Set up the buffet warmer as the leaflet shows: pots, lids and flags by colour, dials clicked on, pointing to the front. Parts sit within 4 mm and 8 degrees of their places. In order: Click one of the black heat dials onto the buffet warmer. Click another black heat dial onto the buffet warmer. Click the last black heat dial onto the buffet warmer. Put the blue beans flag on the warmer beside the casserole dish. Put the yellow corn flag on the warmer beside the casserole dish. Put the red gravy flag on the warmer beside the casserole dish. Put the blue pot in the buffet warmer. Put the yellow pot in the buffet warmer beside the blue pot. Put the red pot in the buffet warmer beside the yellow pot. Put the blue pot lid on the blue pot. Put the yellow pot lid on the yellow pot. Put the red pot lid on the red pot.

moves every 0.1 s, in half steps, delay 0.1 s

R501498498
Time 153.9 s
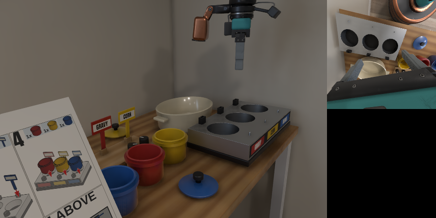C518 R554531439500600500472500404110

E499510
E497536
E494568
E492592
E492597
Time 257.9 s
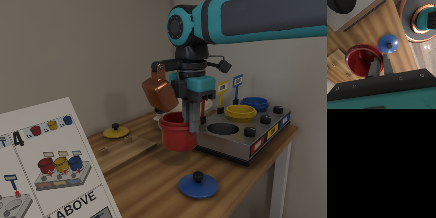C518 R515559392499600499552500415012

R617486576501506498500
R612492586501506498500
R605496594503506499500
R591502594503506499500
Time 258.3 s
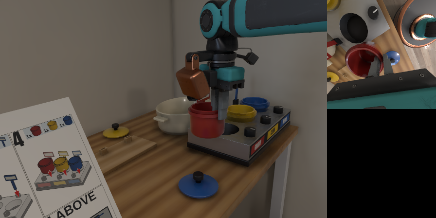C518 R534557405499600499549499413012

R571504586
R550506567
R531508544
R516508525
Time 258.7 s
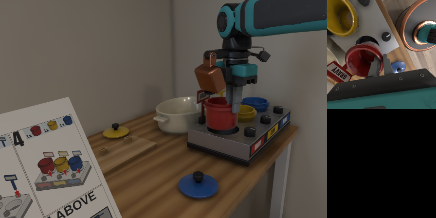C518 R545558419500600499548500412012

R508508511
hold
R503502499
hold
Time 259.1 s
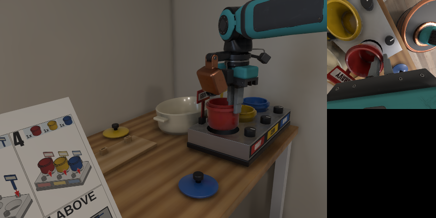C518 R547560421500600500548500412012

hold
hold
R501512498
R503532499
R503548499
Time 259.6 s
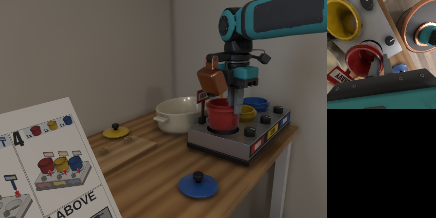C518 R547560421500600500548500412012

R501556498
R501550498
R501540498
R501526498
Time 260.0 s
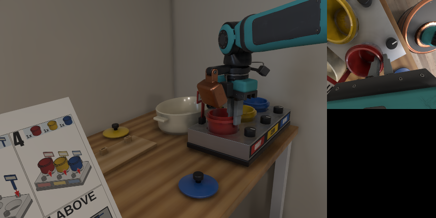C518 R547570421500600500548500412012

R501516498
hold
hold
hold
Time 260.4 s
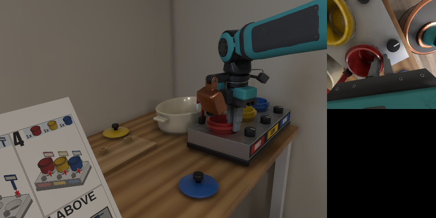C518 R547573421500600501548501412012

R501496498500500500500
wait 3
R501498498500500500513
hold
hold
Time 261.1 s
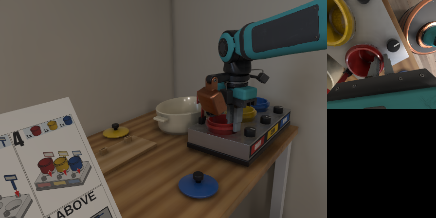C518 R547573421500600501548501412024

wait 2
R502484496
R502466496
R495456488
R486458479500498500523
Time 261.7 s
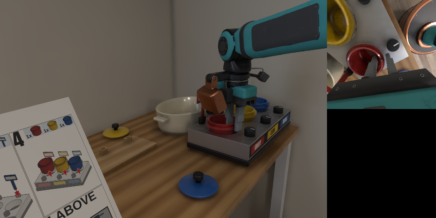C518 R547572421500600501548500412025

R467470455500494500500
R449482431500490500500
R433492410498486499500
R423496400500482500500
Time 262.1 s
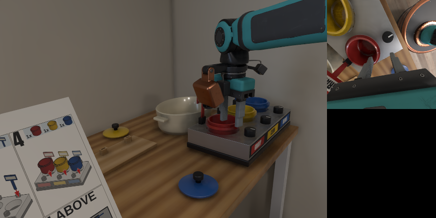C518 R542566416500600501550500413048

R420502396499478502500
R419508396499476502500
R420516397499476502500
R422524400499478502500
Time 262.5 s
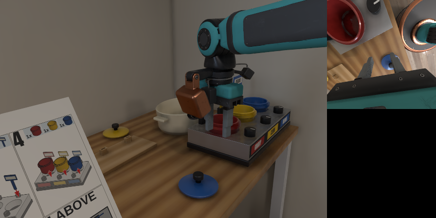C518 R529567399501600501559500420048

R436532416499482502500
R454538437499488502500
R474536463
R488530481
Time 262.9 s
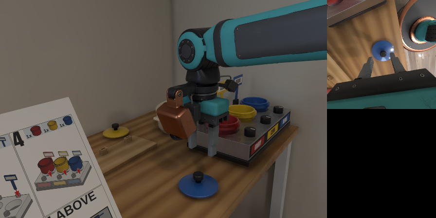C518 R518571385501600501568500427048

R496522493
R500514497
hold
hold
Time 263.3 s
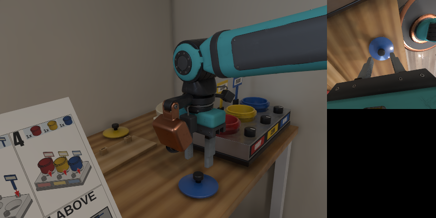C518 R516576383500600500569500427048

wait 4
R501500499
hold
hold
hold
R503518500500500500490
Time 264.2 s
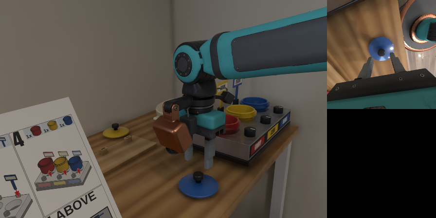C518 R516577383500600500569500427048

R503538500
R501552499
R501552499
R501540499
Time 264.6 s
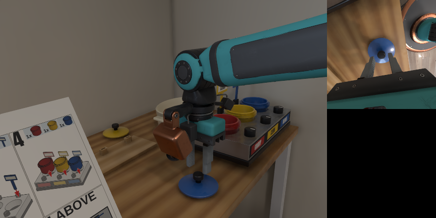C518 R516582383500600500569500427038

R501528499
R501514499
hold
hold
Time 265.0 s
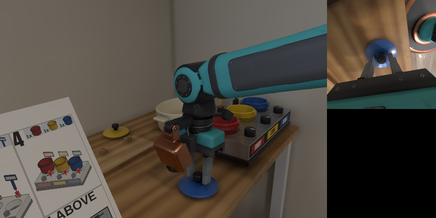C518 R516588383500600500569500427038

R501498499500500500475
hold
hold
hold
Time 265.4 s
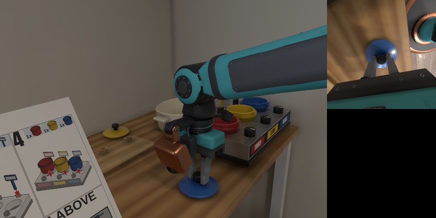C518 R516588383500600500569500427025

R503494500
R504474501
R506448505
R516418521
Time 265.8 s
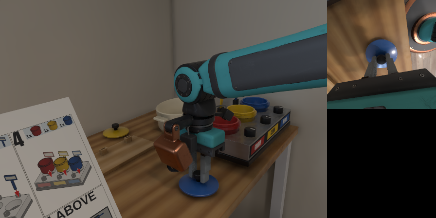C518 R516586383500600500569500427025

R527398539501498501500
R544396561
R557406576500496500500
R566420591
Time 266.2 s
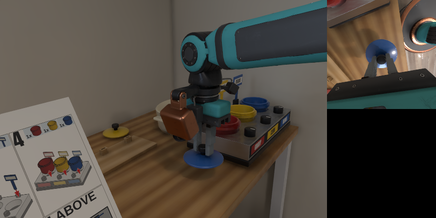C518 R521571390499600500569501428025

R571434599
R575446604501498499500
R577454607501496499500
R580462610
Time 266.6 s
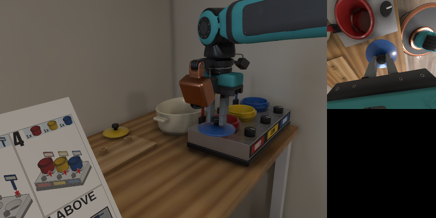C518 R532560406499600500570500429025

R581468612501496499500
R581476611
R581480611501496499500
R583484612
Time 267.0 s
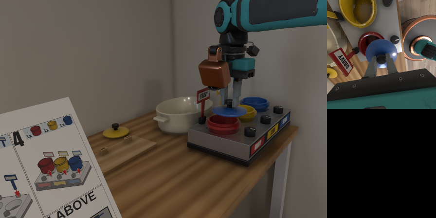C518 R545555425499600500572501431025

R583490612500496497500
R583494614
R581498613
R581502613501498499500
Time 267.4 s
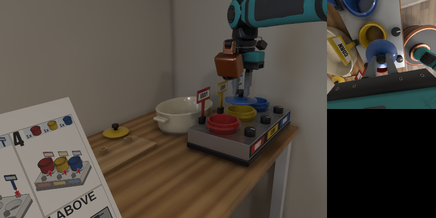C518 R559553443499600499573500432025

R581508613501496499500
R582514612
R578520610
R567526593
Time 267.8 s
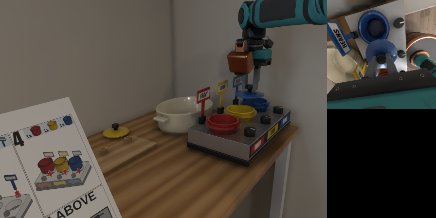C518 R572555462500600499574500433025

R553530574
R536528546
R519524524
R509516508
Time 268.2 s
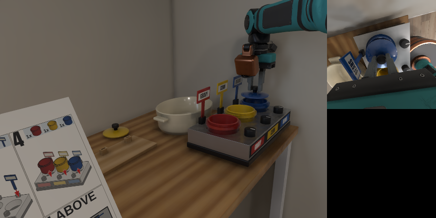C518 R580560474500600499574500433025

R503510500
R501506499
hold
R501498499
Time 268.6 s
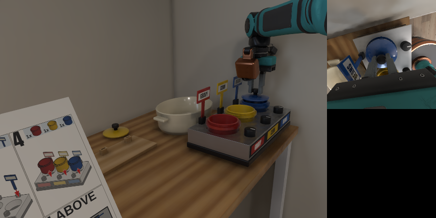C518 R581562475500600500574500433025

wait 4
R502496496
hold
hold
R500504497
R500512497501498499500
R501514499
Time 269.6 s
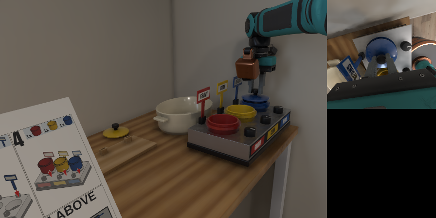C518 R581562475500600500574500433025

R501512499
hold
hold
hold
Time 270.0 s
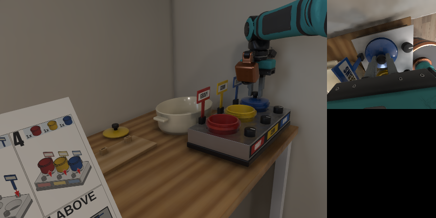C518 R581565475501600500575500434025

R502500496500500500513
hold
hold
hold
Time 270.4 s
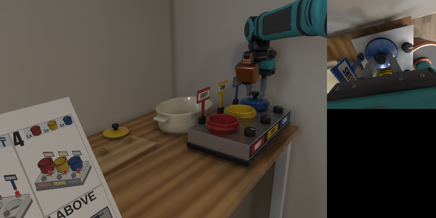C518 R581565475501600500575500434038

R502482499
R502458499
R493426498502500499510
R478396496502498499500
R450388491502496499500
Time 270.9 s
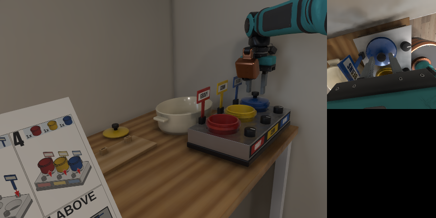C518 R581560475501600500575500434048

R417398487502492499500
R391422484503488497500
R374442484503486497500
R364458482506482498500
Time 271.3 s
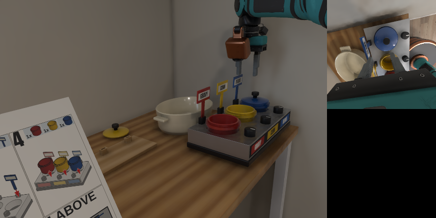C518 R569543474502600501577499437048

R361468484506482498500
R360478482506480498500
R358484482506480498500
R358490481506480498500
